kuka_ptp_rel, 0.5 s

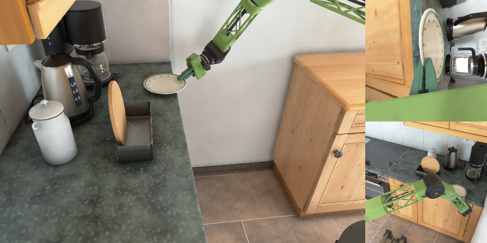R joints 15 72 74 87 64 127, 1097 -45 11, 42 82 -39, 18 35 92, 3. Torso joints 766. Base. Camera 537 988 626, 37 -72 -58, -89 -46 0

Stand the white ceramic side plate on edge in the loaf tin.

PTP_REL {A1 -0.64, A2 -3.99, A3 -1.26, A4 -7.24, A5 -0.70, A6 -6.64}
GRIP(0.0)
